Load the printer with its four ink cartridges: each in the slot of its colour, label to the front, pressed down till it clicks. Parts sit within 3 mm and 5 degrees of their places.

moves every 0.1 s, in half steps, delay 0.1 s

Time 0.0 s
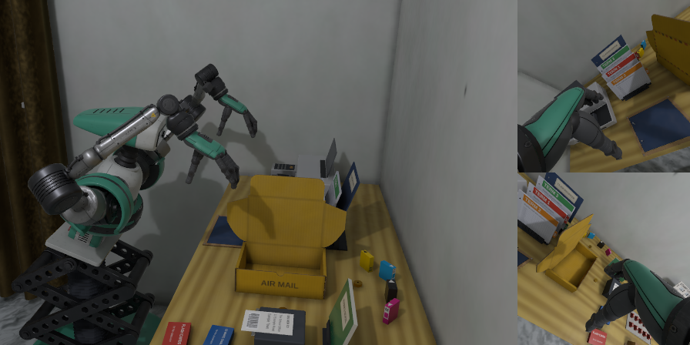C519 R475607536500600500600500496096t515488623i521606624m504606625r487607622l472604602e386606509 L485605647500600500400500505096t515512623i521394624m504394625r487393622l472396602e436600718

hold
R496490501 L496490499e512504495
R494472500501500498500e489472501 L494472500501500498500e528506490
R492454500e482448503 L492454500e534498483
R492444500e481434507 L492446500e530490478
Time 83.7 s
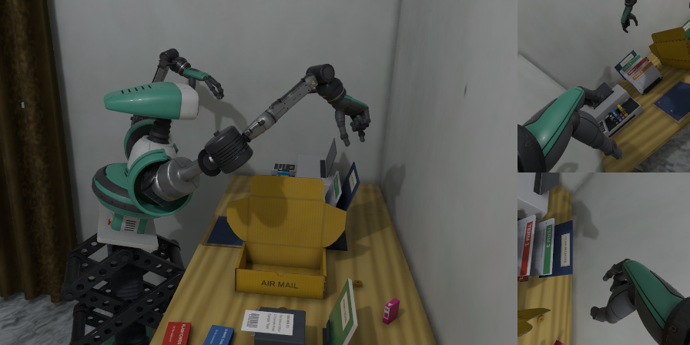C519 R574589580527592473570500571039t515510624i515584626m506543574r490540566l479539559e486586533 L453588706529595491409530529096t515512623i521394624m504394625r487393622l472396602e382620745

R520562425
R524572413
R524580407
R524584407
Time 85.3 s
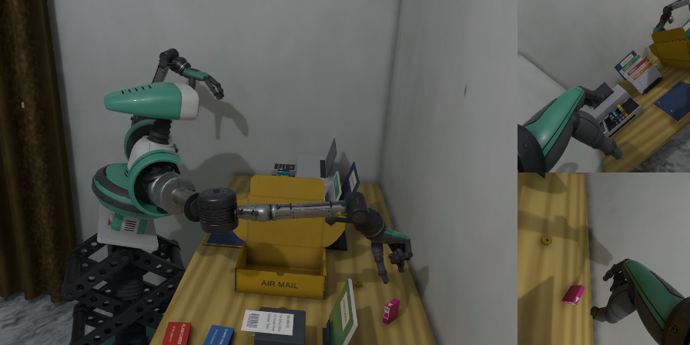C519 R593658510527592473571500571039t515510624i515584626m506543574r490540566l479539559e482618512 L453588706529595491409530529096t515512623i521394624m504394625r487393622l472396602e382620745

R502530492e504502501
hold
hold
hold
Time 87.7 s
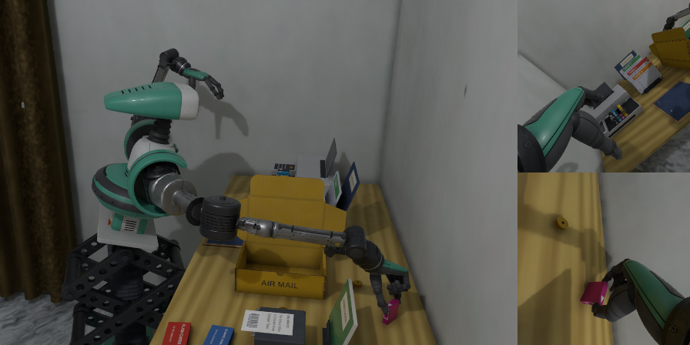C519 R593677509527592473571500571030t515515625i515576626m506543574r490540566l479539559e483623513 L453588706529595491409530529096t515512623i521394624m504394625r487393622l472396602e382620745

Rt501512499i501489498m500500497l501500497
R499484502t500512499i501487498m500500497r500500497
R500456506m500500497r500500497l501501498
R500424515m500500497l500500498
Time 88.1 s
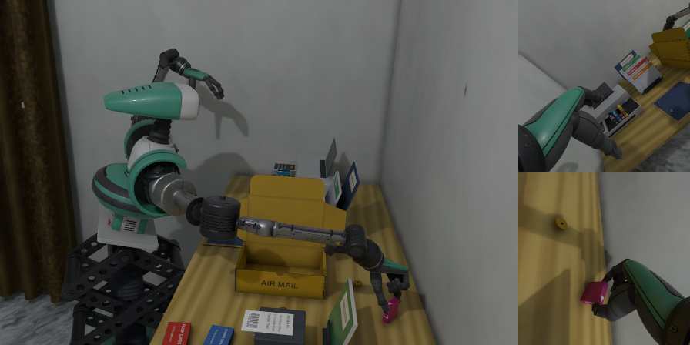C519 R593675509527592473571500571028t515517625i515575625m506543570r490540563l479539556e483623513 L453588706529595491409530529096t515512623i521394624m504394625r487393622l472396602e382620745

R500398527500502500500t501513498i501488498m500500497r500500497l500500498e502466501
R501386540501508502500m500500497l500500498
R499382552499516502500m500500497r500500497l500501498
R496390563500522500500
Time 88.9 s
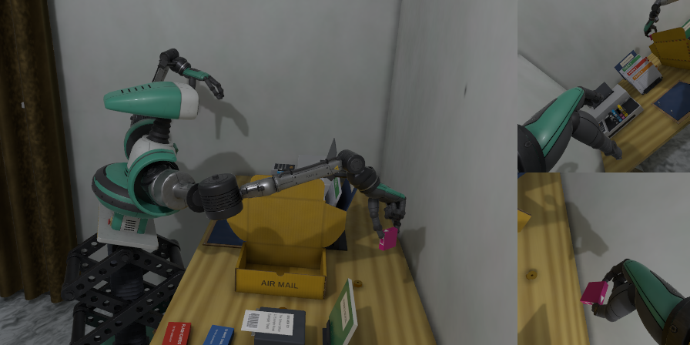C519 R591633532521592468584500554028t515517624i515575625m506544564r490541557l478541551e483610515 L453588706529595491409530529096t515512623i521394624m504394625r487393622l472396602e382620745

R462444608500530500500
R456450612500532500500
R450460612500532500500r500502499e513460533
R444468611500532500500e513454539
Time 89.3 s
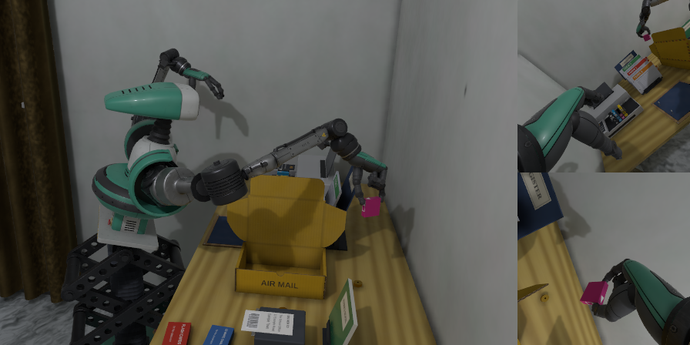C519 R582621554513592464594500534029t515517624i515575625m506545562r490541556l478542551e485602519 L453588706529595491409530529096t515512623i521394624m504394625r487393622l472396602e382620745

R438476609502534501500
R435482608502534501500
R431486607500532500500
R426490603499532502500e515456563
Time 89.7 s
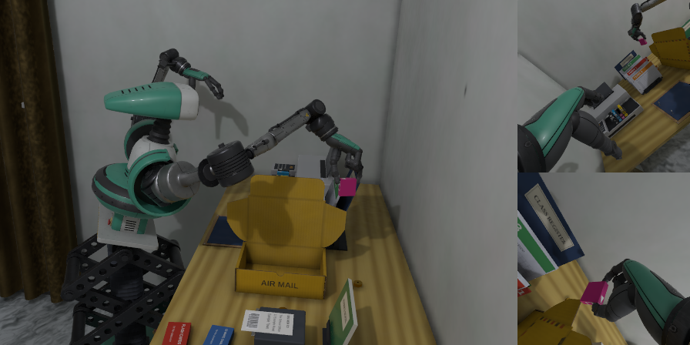C519 R569617577505592462599499511029t515517624i515575625m506545562r490543556l478542550e488593528 L453588706529595491409530529096t515512623i521394624m504394625r487393622l472396602e382620745

R422496600499532502500e513456569
R420502599500532500500e512460572
R419510597502530501500e513470575
R418522593501530502500e513478575
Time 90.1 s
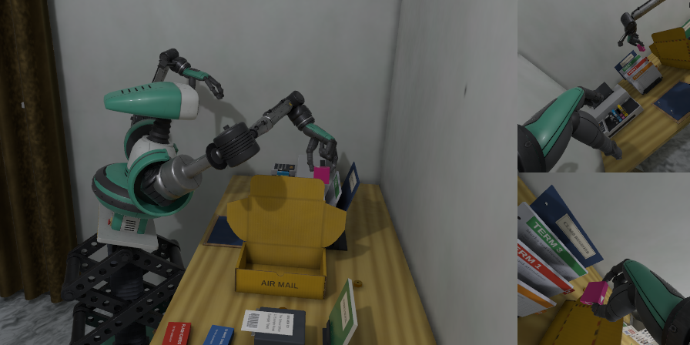C519 R552616598496592461599499488029t515517624i515575625m506545562r490543556l478542550e491584542 L453588706529595491409530529096t515512623i521394624m504394625r487393622l472396602e382620745

R420538587499528502500e513484577
R427556576500526500500e504480572
R440576561502524501500e504488564
R457578546502520501500e501492554
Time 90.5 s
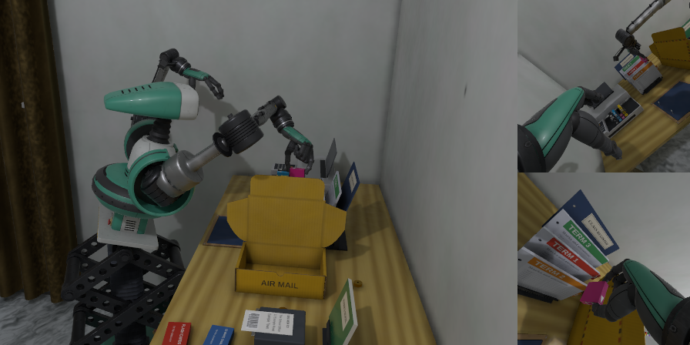C519 R536626616489592463595499469029t515517624i515575625m506545562r490543556l478542550e493580558 L453588706529595491409530529096t515512623i521394624m504394625r487393622l472396602e382620745

R475568528501514502500e503498540
R490544514501508502500e504502522
R496518505
hold
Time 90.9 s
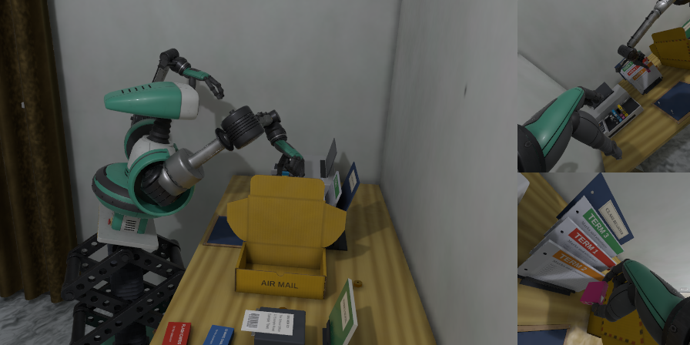C519 R531638621485592464592500460029t515517624i515575625m506545562r490543556l478542550e494579566 L453588706529595491409530529096t515512623i521394624m504394625r487393622l472396602e382620745

hold
Rt500513498
hold
B500500501
B501504510
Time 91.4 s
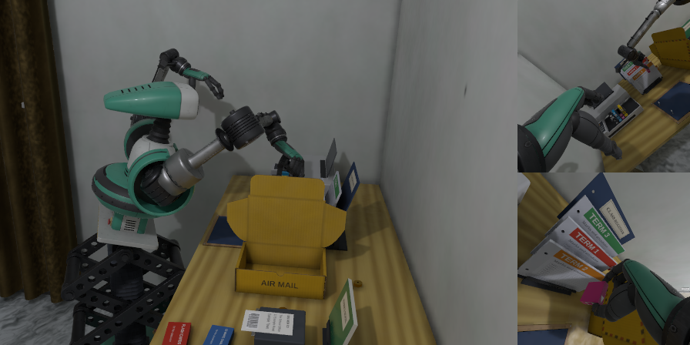C519 R531639621484592465592500460029t515517624i515575625m506545562r490543556l478542550e494579566 L453588706529595491409530529096t515512623i521394624m504394625r487393622l472396602e382620745

B503510525
B504517543
B505522557
B505525564
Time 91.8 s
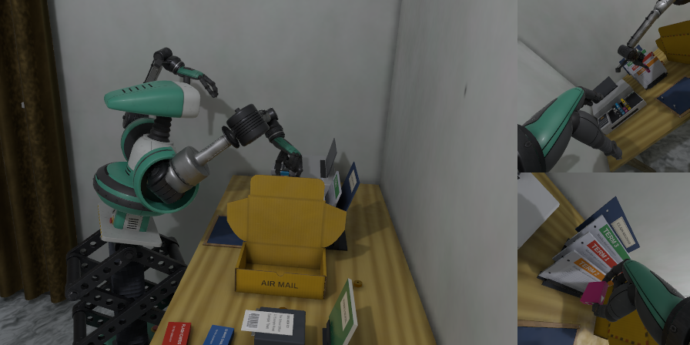C519 R530639637487592464595501468029t515517624i515575625m506545562r490543556l478542550e497579576 L445588715529595494407530521096t515512623i521394624m504394625r487393622l472396602e373620747

R498498501499500498500 B505525565
B505523560
B504519550
B503513534
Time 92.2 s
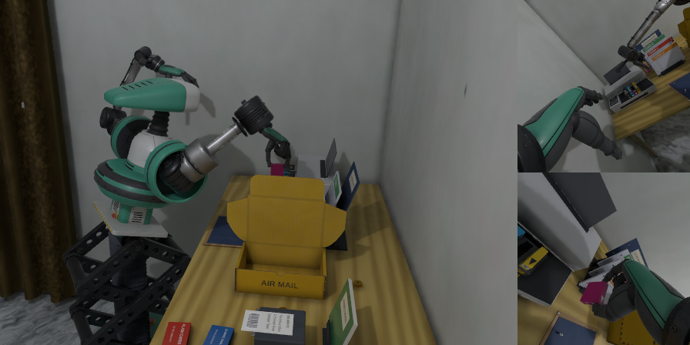C519 R522638672495592461599499486029t515517624i515575625m506545562r490543556l478542550e501579606 L424588733530595499405530503096t515512623i521394624m504394625r487393622l472396602e348620751

B501506516
hold
hold
hold
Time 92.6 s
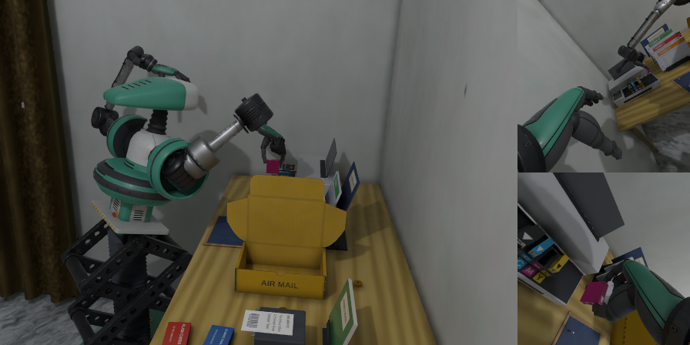C519 R520639679497592461600499491029t515517624i515575625m506545562r490543556l478542550e501579616 L419588736530595501405530499096t515512623i521394624m504394625r487393622l472396602e339620750

hold
hold
hold
hold
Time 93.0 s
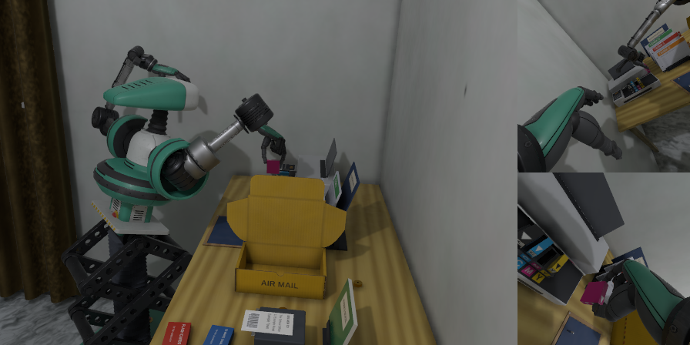C519 R520639679497592461600499491029t515517624i515575625m506545562r490543556l478542550e501579616 L419588736530595501405530499096t515512623i521394624m504394625r487393622l472396602e339620750

R511496526
R521494556
R530496582
R533498591
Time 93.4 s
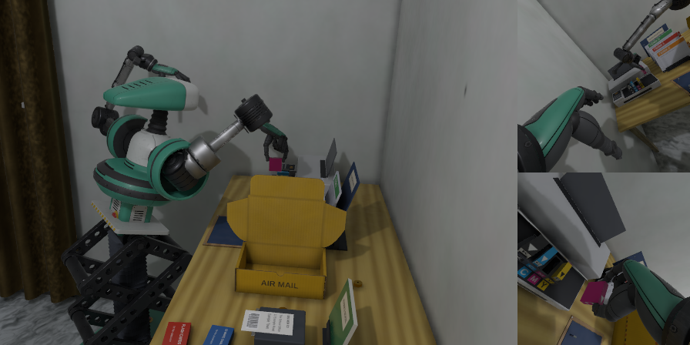C519 R523638687497592461600499490029t515517624i515575625m506545562r490543556l478542550e500581621 L419588735530595501405530499096t515512623i521394624m504394625r487393622l472396602e339620750

R533506587
R526516573e476534572
R517530547502500499500e485528550
R510540524e496522526
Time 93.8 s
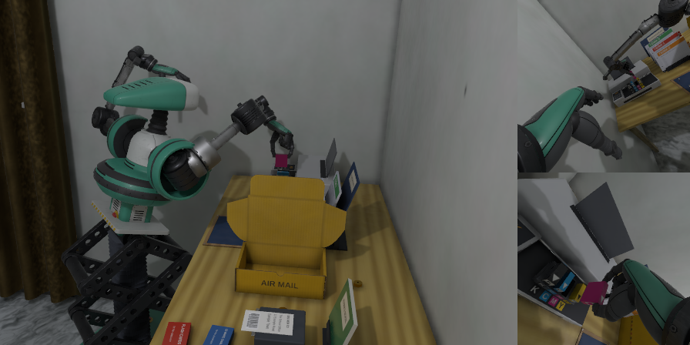C519 R529640703496592461600500490029t515517624i515575625m506545562r490543556l478542550e496588638 L419588736530595501405530499096t515512623i521394624m504394625r487393622l472396602e339620751

R503536509
R501526502
R500512500
hold
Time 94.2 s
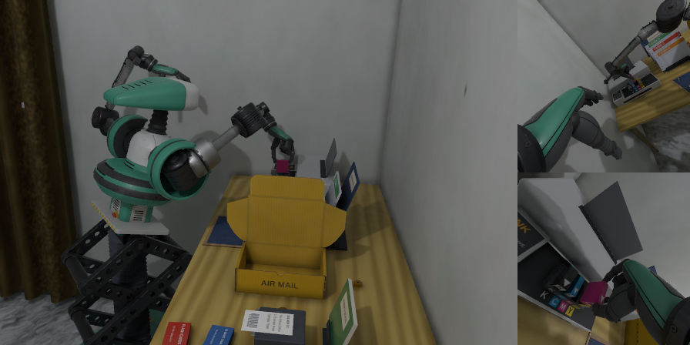C519 R530647706497592462600500490029t515517624i515575625m506545562r490543556l478542550e496591642 L419588736530595501405530499096t515512623i521394624m504394625r487393622l472396602e339620751

hold
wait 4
R502508499
R505520497499500502500
R505526497
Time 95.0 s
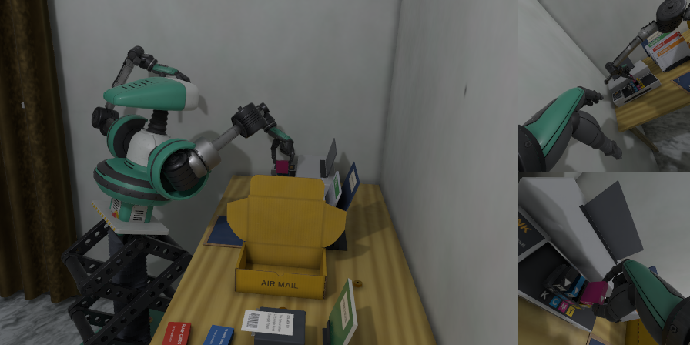C519 R530648705497592462600499490029t515517624i515575625m506545562r490543556l478542550e497592642 L419588736530595501405530499096t515512623i521394624m504394625r487393622l472396602e339620750

R505524497499500502500
R502524499
R500524500
R500524500
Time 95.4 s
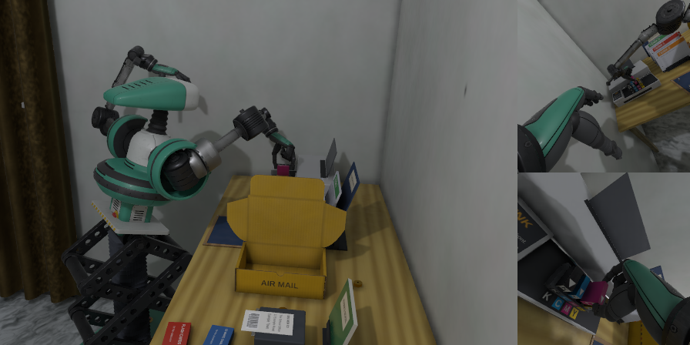C519 R531653705495592461600501490029t515517624i515575625m506545562r490543556l478542550e498594642 L419588736530595501405530499096t515512623i521394624m504394625r487393622l472396602e339620750

R500522500
R500514500
hold
hold
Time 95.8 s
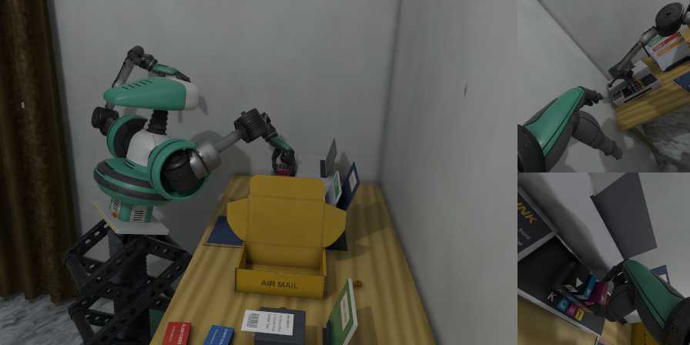C519 R531657705495592462600501490029t514517624i515574625m506545562r490543556l478542550e499596642 L419588736530595501405530499096t515512623i521394624m504394625r487393622l472396602e339620750

R500494500
R500486500
R501480498
R501480498e495488496
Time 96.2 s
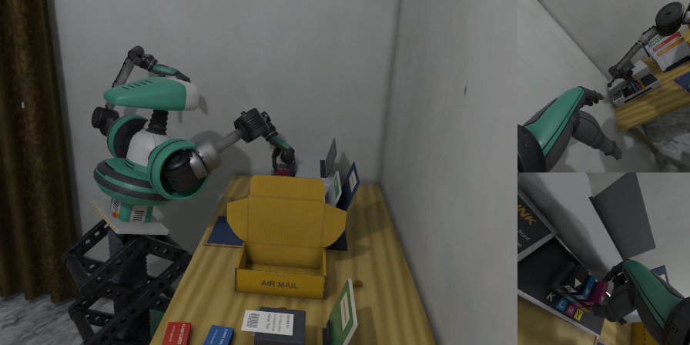C519 R531656705495592462600501490029t514517624i515575625m506545562r490543556l478542550e499596642 L419588736530595501405530499096t515512623i521394624m504394625r487393622l472396602e339620750

R500480500e490484499
R500480500e496492501
R498486499e500498500
Re498496499
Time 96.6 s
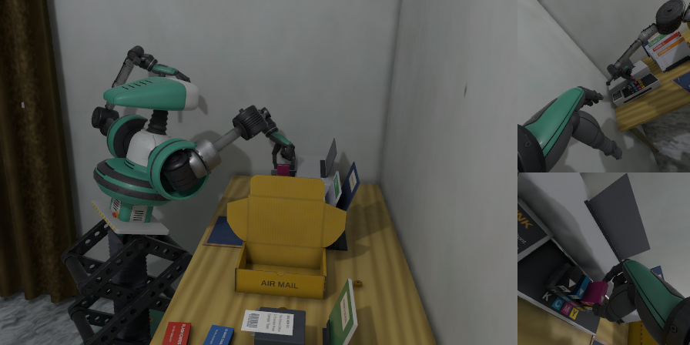C519 R531652705496592461600501490029t514517624i515575625m506545562r490543556l478542550e498594642 L419588736530595501405530499096t515512623i521394624m504394625r487393622l472396602e339620751

hold
hold
hold
hold
hold
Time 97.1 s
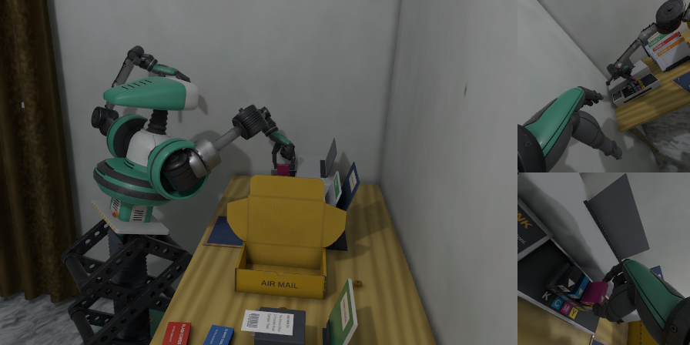C519 R531652705495592462600501490029t514517624i515575625m506545562r490543556l478542550e497593642 L419588736530595501405530499096t515512623i521394624m504394625r487393622l472396602e339620750

R499506502502502501500
R499514502502504499500
R498520501
R498520499
R500518500
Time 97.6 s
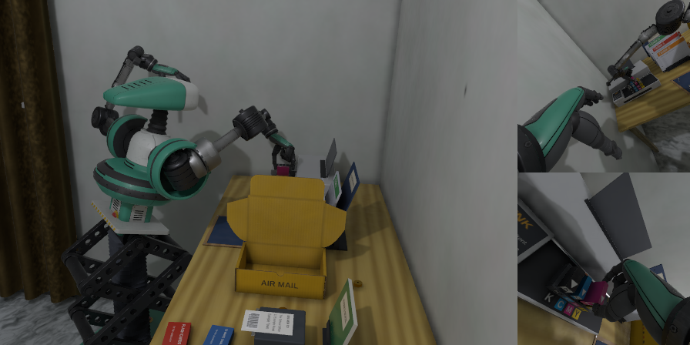C519 R531654705495593463599500489029t514517624i515575625m506545562r490543556l478542550e498594642 L419588736530595501405530499096t515512623i521394624m504394625r487393622l472396602e339620750

R500516500
R500510500t502512498
hold
hold
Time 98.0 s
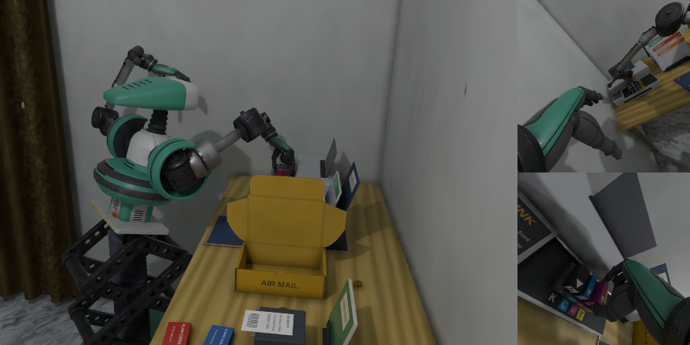C519 R531657705495593463599500488029t514517624i515575625m506545562r490543556l478542550e498596643 L419588736530595501405530499096t515512623i521394624m504394625r487393622l472396602e339620750

R501502498511500499500
R499502496523500499500
R500500492537500496500
R501500490541500495500
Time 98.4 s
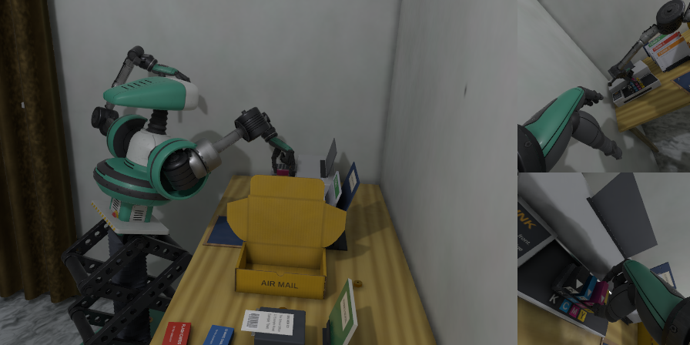C519 R531657705496595470599500488029t514517624i514575625m506545562r490543556l478542550e500594639 L419588736530595500405530499096t515512623i521394624m504394625r487393622l472396602e339620750

R498502491538500497500
R500502494534500498500
R499502498521500498500
hold
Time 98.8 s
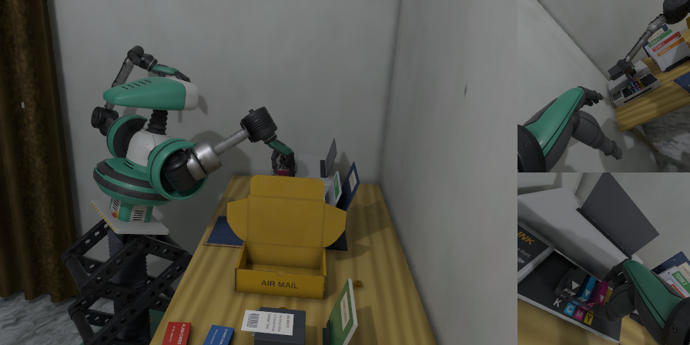C519 R531657705499600496599500489029t514517624i514574625m506545562r490543556l478542550e506591625 L419588735530595501405530499096t515512623i521394624m504394625r487393622l472396602e339620750

hold
Rt503517497i502484497m500500501r500500501l500500501
R500504500t504531492i504471491m500499502r500499502l501499502
R500506500t506545483i507457482
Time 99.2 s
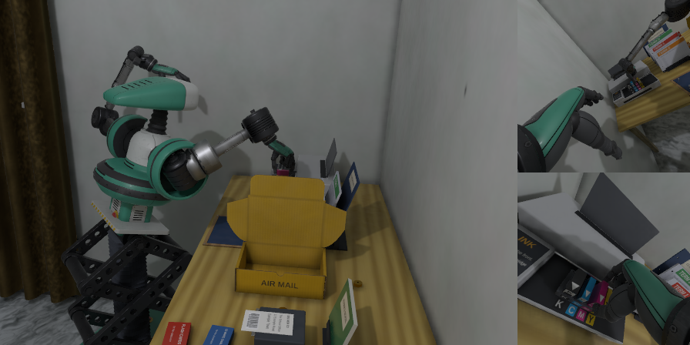C519 R531657705500600500599500489028t514517624i514575625m506545562r490543556l478542551e506591624 L419588736530595501405530499096t515512623i521394624m504394625r487393622l472396602e339620750

R500510500t506546482i508457481r499500500l501500500
R500518500t506546482i508456481m500501499l500501499e497498503
R500524500i508455480r500501498e499502504
R502524501
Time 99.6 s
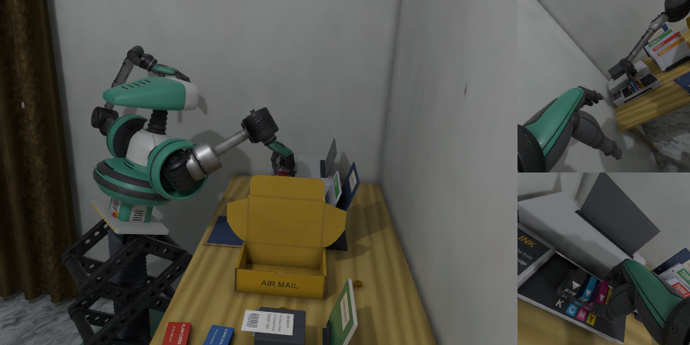C519 R530659705500600500599500489026t515519624i514575625m506545564r490542557l479541552e506591624 L419588735530595501405530499096t515512623i521394624m504394625r487393622l472396602e339620750

R502526499
R502532499
R502538499
R504534501
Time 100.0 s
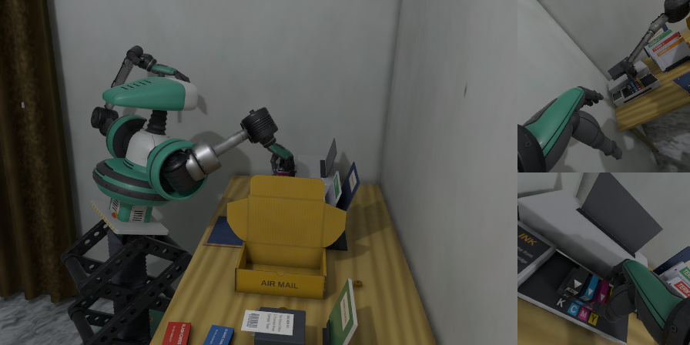C519 R530661705500600500599500489026t514520624i514575625m506545563r490543556l478542551e507592624 L418588735530595501405530499096t515512623i521394624m504394625r487393622l472396602e339620751

R502532499
R504534499
hold
hold
